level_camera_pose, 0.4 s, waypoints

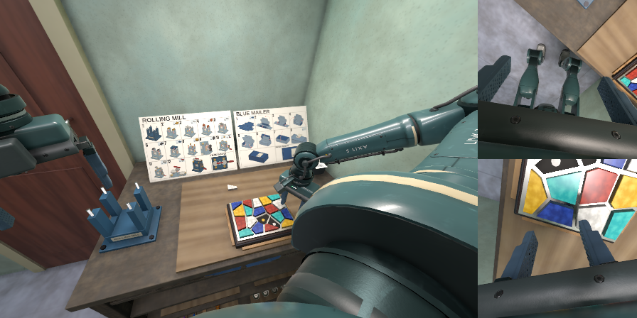R 183 449 358, 0 100 0, -71 0 70, 53. L -286 197 174, 0 100 0, 75 0 66, 110. Base. Head -41 35. Camera 533, 0 57 82, 100 0 0
R546612340500600500429500570053 L429549293500600500575500566110 B500500500 E500500

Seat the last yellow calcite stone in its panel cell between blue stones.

R552613353500600500400500501053 E501500
